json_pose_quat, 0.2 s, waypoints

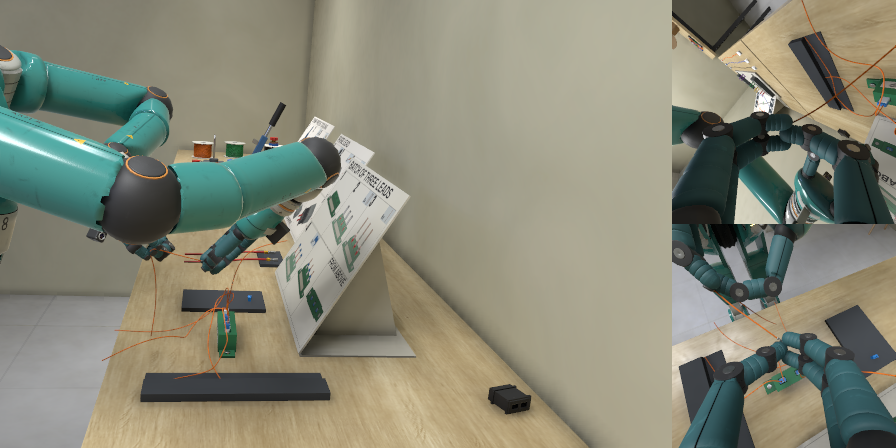R 446 -22 135, -58 33 -75, 42 91 7, 0, tips 0 -5 144, 12 6 146, -12 4 145. L 361 -63 159, 36 -84 -40, 64 54 -55, 0, tips 0 4 130, 12 0 130, -12 0 130. Base. Camera 421 -1020 435, 21 95 -22, 98 -19 9
{"right": {"position": [0.446, -0.022, 0.135], "rotation": [0.339, -0.187, -0.916, -0.109], "gripper": 0.000, "thumb": [0.000, -0.005, 0.144], "index": [0.012, 0.006, 0.146], "middle": [-0.012, 0.004, 0.145]}, "left": {"position": [0.361, -0.063, 0.159], "rotation": [0.336, 0.215, 0.810, -0.431], "gripper": 0.000, "thumb": [0.000, 0.004, 0.130], "index": [0.012, 0.000, 0.130], "middle": [-0.012, 0.000, 0.130]}, "base": [0.000, 0.000, 0.000]}

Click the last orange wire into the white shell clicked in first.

{"right": {"thumb": [0.000, 0.001, 0.142], "index": [0.012, 0.001, 0.144], "middle": [-0.012, 0.002, 0.144]}, "left": {"gripper": 0.010, "thumb": [0.000, 0.017, 0.130], "index": [0.012, -0.015, 0.131], "middle": [-0.012, -0.014, 0.131]}}
